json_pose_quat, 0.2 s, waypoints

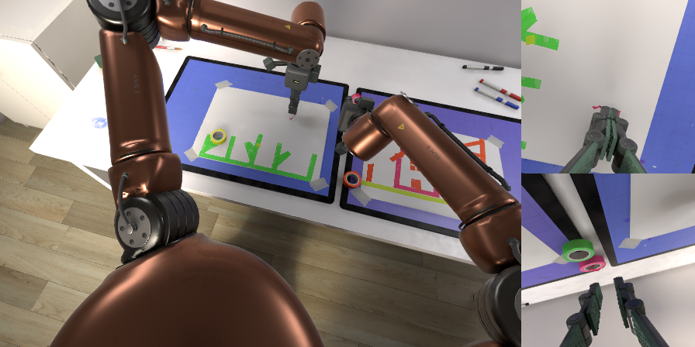R 734 349 832, 61 59 -53, -70 72 0, 21. L 594 454 789, 0 0 -100, 74 67 0, 0. Camera 236 54 1413, 22 37 -90, 86 -51 0
{"right": {"position": [0.734, 0.349, 0.832], "rotation": [0.450, -0.329, 0.810, 0.181], "gripper": 0.021}, "left": {"position": [0.594, 0.454, 0.789], "rotation": [0.001, -0.404, -0.915, 0.002], "gripper": 0.000}}

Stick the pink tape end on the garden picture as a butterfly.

{"right": {"rotation": [0.450, -0.328, 0.811, 0.181]}, "left": {"position": [0.586, 0.449, 0.779]}}
